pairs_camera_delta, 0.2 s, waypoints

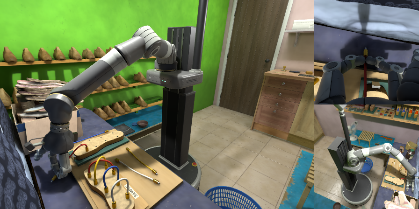R -379 261 620, -16 97 19, -77 -24 58, 0, tips 0 -16 159, 30 125 157, 0 8 161, -30 125 157. Base. Camera 498, 3 -93 -36

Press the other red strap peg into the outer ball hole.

position x=+0 y=-6 z=-3 grip=-1 thumb thumb_x=+0 thumb_y=+6 thumb_z=-1 index index_x=+0 index_y=-1 index_z=+0 middle middle_x=+0 middle_y=-6 middle_z=+0 ring ring_x=+0 ring_y=+0 ring_z=+0 | base forward=+0 left=+0 turn_left=+0.0
